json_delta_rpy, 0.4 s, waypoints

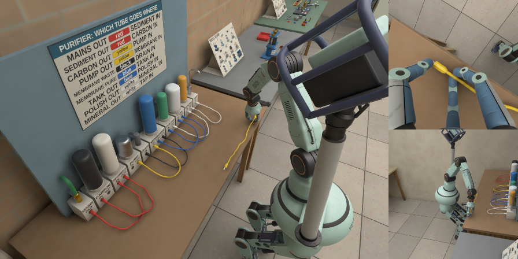R 303 -389 821, -12 -28 -95, -4 96 -27, 31, tips 0 -52 147, 8 3 147, -8 4 146. Base. Camera 48 754 1766, 37 -63 -68, -86 -51 0

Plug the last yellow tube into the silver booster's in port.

{"arm": {"position": {"x": 0.1, "y": 0.8, "z": 4.1}, "rotation": {"roll": -10.3, "pitch": -0.8, "yaw": 1.0}, "grip": 0.11, "thumb": {"thumb_x": 0.0, "thumb_y": 0.1, "thumb_z": 0.0}, "index": {"index_x": -3.2, "index_y": -0.4, "index_z": -1.0}, "middle": {"middle_x": 2.7, "middle_y": -0.4, "middle_z": -0.9}}, "base": {"forward": 0.1, "left": 0.0, "turn_left": 0.0}}
